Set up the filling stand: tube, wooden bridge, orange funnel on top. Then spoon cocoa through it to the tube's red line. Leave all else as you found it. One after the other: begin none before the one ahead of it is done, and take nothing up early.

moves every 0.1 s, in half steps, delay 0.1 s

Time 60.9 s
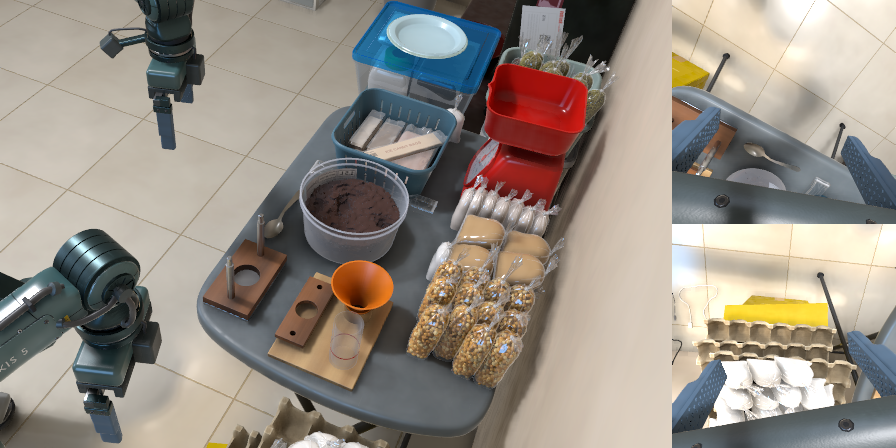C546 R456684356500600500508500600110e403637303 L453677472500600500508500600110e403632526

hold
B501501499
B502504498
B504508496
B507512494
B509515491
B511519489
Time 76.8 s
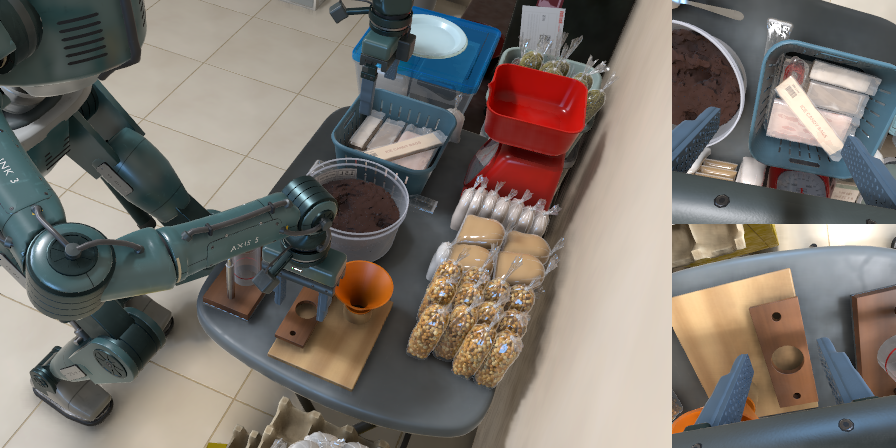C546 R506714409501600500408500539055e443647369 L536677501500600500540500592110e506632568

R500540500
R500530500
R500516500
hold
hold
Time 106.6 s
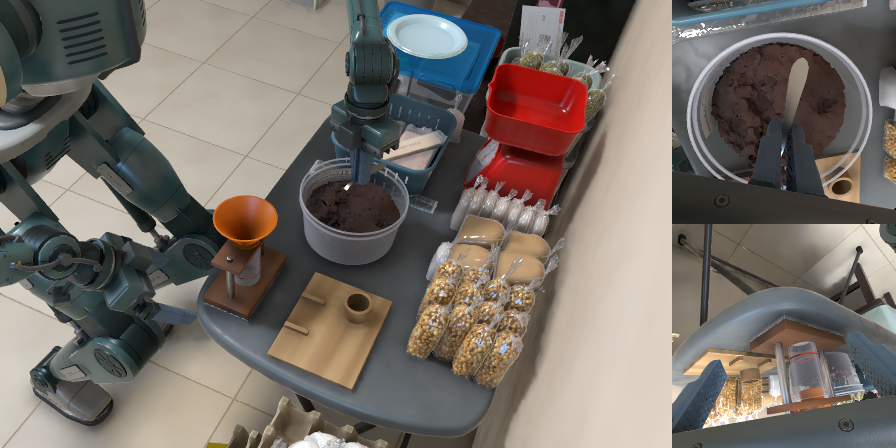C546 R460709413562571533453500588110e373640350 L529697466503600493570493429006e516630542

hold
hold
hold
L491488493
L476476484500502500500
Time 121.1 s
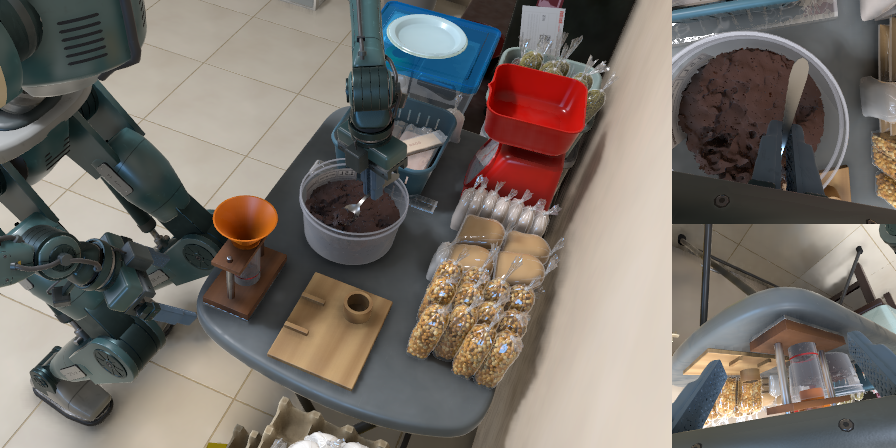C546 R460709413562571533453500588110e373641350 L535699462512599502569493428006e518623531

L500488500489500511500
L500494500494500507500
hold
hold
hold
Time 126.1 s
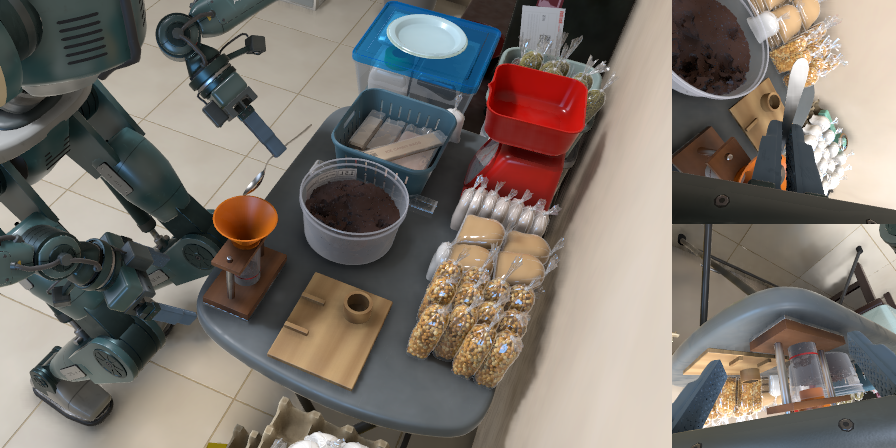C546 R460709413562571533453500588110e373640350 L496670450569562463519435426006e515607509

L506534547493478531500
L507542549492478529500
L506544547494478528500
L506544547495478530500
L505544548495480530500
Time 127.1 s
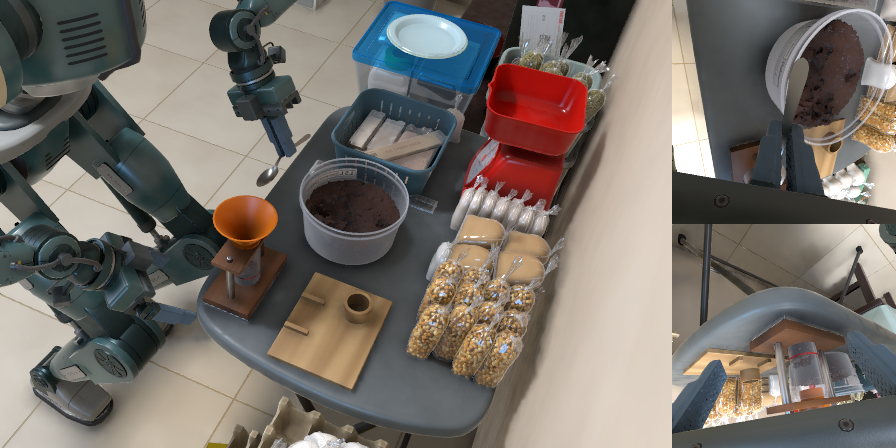C546 R460709413562571533453500588110e373641350 L498693473539589476575454452006e516623546

L494598507496486521500
L496592502496492512500
L498580501498496505500
L499558498e495530489
L499542498e498518490
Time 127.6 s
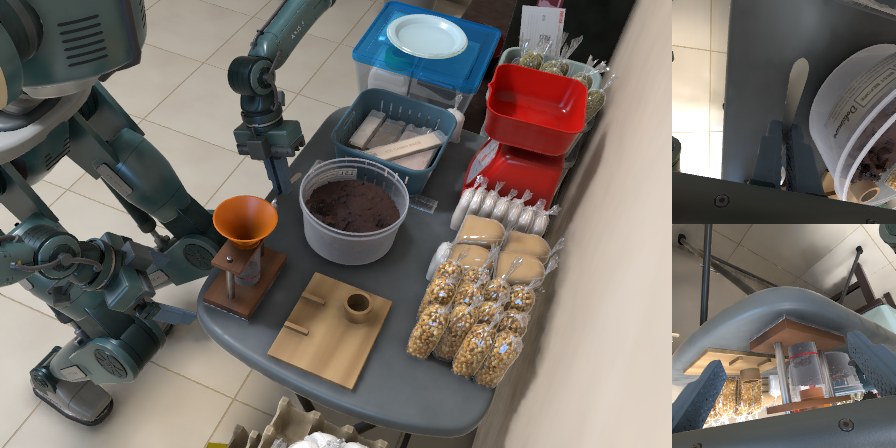C546 R460709413562571533453500588110e373641350 L497717475527593477586465462006e514637549

R500500500 L500528500
L498522501
L500510500
L500504500
hold
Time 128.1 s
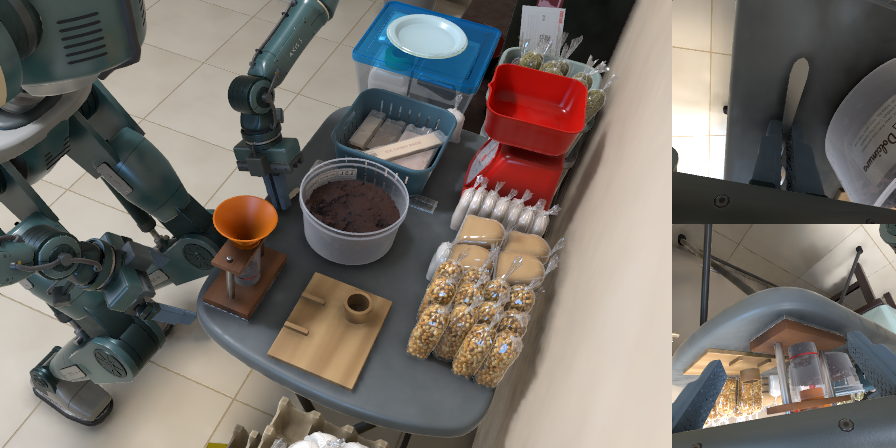C546 R460709413562571533453500588110e373640350 L497724475527593477586465462006e513640547

hold
L500500500500500500514
hold
hold
hold
R496498495 L498492501
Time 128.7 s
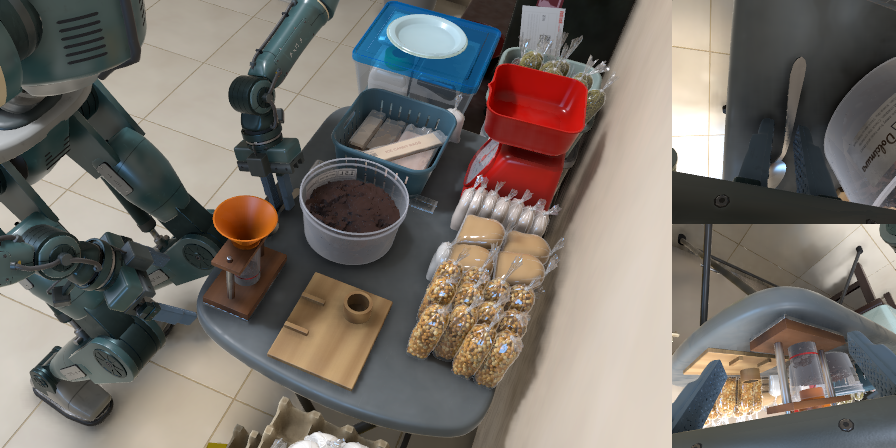C546 R460709413562571533453500588110e373640350 L497724475527593476586465462020e513640547

R487494484 L496478502
R478490472 L496456506501500502503
R470486463 L495434515504500505500
R465486458 L495418526508498508509
R465486456 L496412536511498511500e498430538
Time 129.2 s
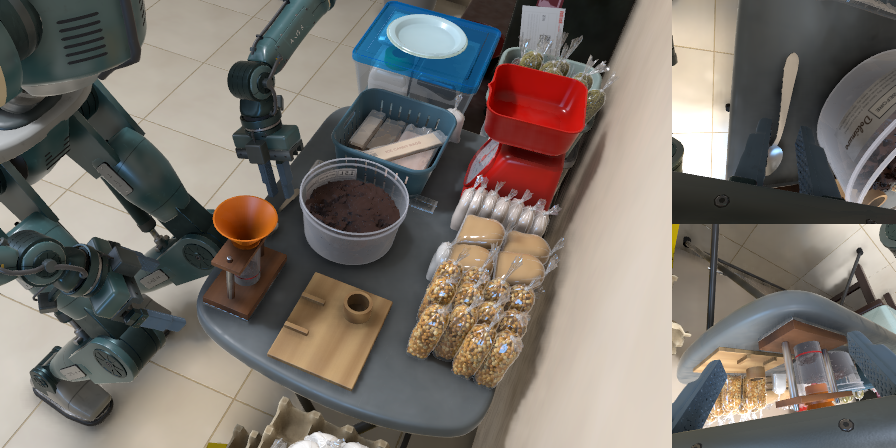C546 R456707408563571533453500588110e369632350 L496716476526594478586467462023e513635550

R469488461 L502410540515498515522
R475490471 L510412539519498520500
R483494481 L514418535521498524533
L519428531521498524500
L517444525517500519522
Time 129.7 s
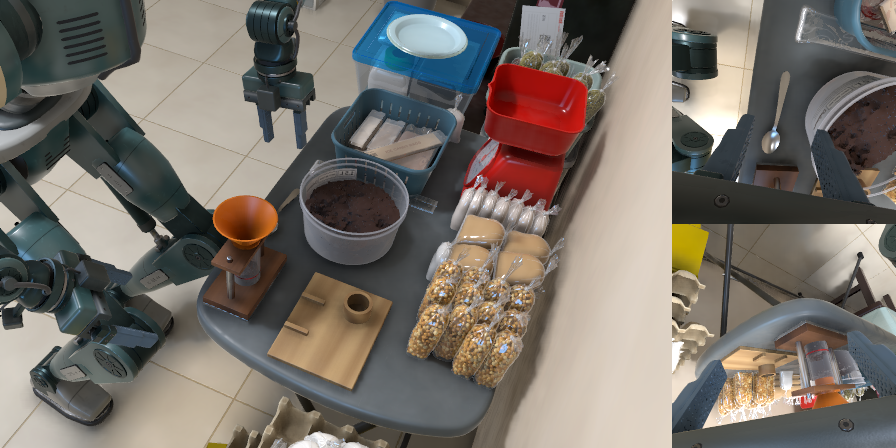C546 R449704400563570533453500588110e363619351 L497693486511599491591486460058e511618560

L511462517512500514500
L506478508508500508500
L503490503
hold
hold
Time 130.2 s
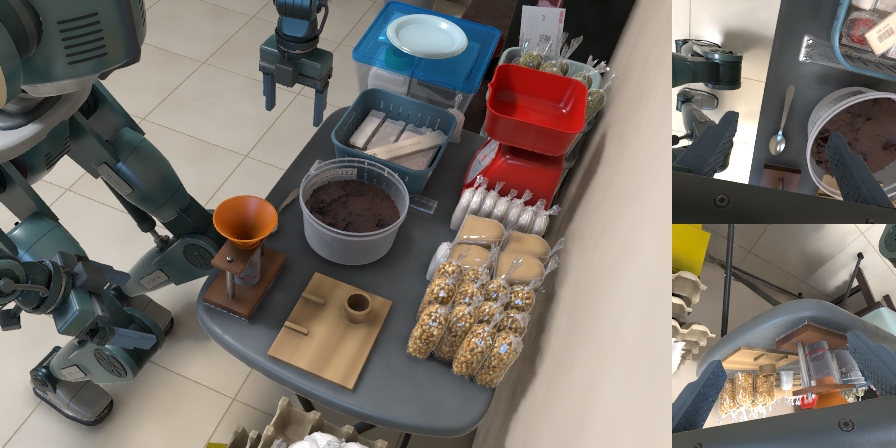C546 R449704399563570533453500588110e363619351 L500683490500600500591500459080e510613562

hold
hold
hold
hold
hold
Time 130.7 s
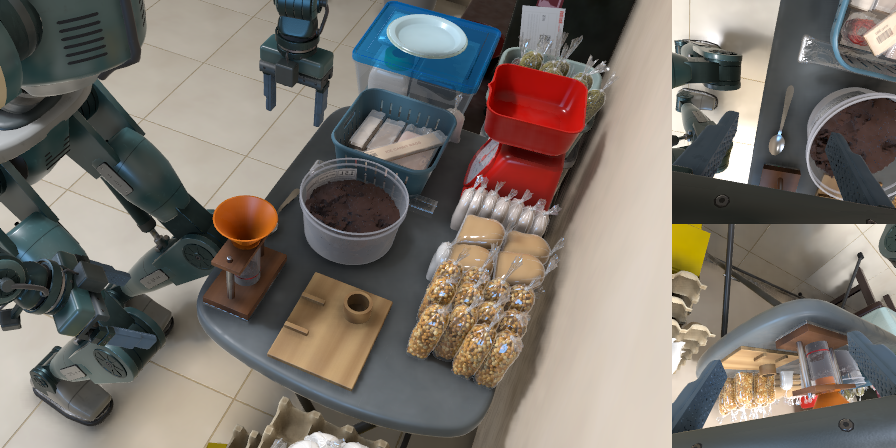C546 R449704399563570533453500588110e363619351 L500683490501600500591499460080e509613562

hold
hold
hold
hold
hold
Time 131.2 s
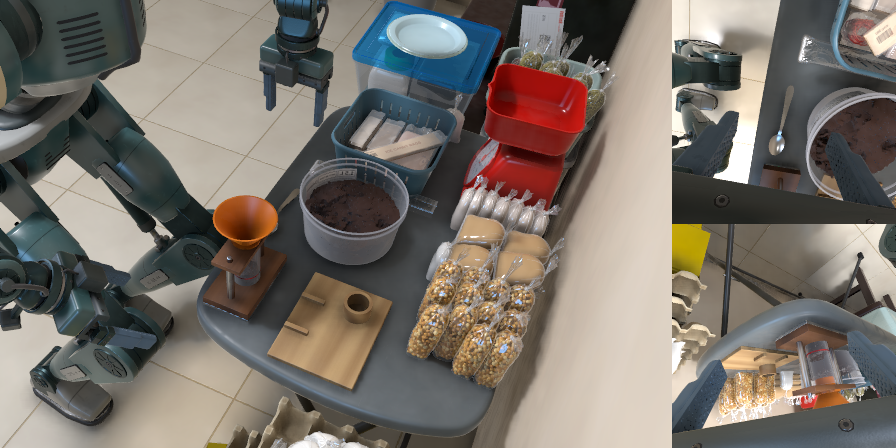C546 R449704399563570533453500588110e363619351 L500683490501600500591499460080e509613562

done
